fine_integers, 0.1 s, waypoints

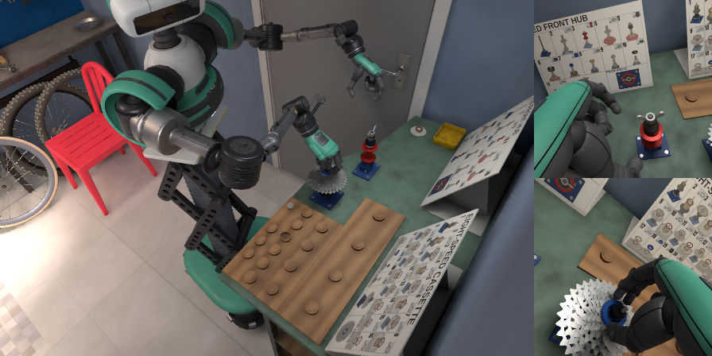R 446 -2 155, 1 0 -100, 90 -43 0, 30, tips 15 24 124, 24 69 125, 7 70 125, -10 40 66, -22 40 59. L 525 214 271, -8 -42 -90, -98 19 -1, 40, tips 15 -9 117, 15 -85 118, 6 -43 75, -9 -40 66, -21 -39 60. Base. Camera 567 -792 995, -26 62 -74, 95 28 -10
44581,-201,15498,26503,16825,74,3000,1476,2422,12438,2386,6887,12543,663,6956,12537,-994,4005,6578,-2158,3955,5901,52538,21367,27110,17595,-21469,4034,4047,1534,-851,11700,1473,-8458,11846,639,-4339,7469,-946,-4035,6555,-2090,-3886,5972,0,0,0

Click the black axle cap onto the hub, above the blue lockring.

44630,-166,15452,26499,16786,93,1565,1527,3156,12344,2344,6287,12507,666,6399,12500,-1006,4034,6488,-2135,3958,5913,52553,21350,27181,17572,-21530,3978,4019,1580,-903,11702,1509,-8410,11798,638,-4337,7459,-947,-4037,6465,-2068,-3880,5975,21,44,-1
